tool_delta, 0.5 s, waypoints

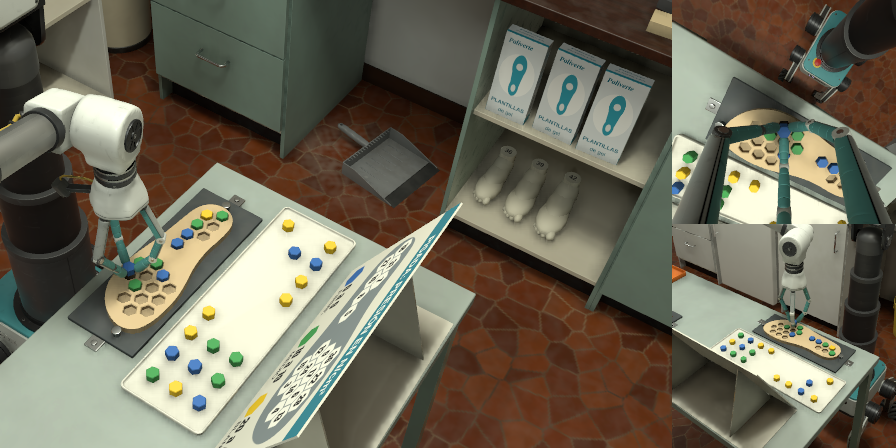R -235 1101 891, 0 100 0, 51 0 86, 15, tips 0 -14 199, 12 7 199, -12 7 199. Camera 1143, 7 74 67, 100 -9 0

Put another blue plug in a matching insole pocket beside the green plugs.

R500500510500500501485t500505498i493496497m506496498
